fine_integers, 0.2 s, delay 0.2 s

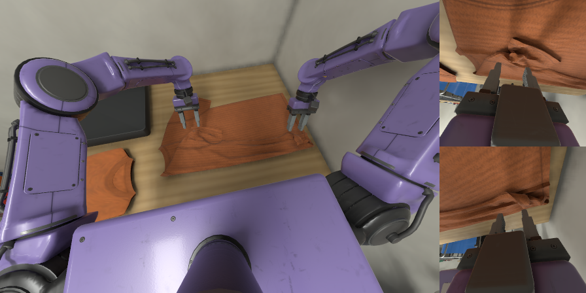R 364 -396 885, -46 7 -88, -16 -99 0, 38. L 475 37 881, -47 2 -88, -5 -100 0, 49. Base. Head -12 66. Camera 108 -12 1424, 40 -8 -91, -21 -98 0
36394,-39565,88536,-30034,2476,7472,3830,47517,3659,88094,-30387,697,7601,4864,0,0,0,-2082,11529

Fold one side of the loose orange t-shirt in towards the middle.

36233,-39649,88671,-30146,4328,7243,4130,47603,3603,88111,-30537,1947,7186,5164,4,0,-1,-2077,11518
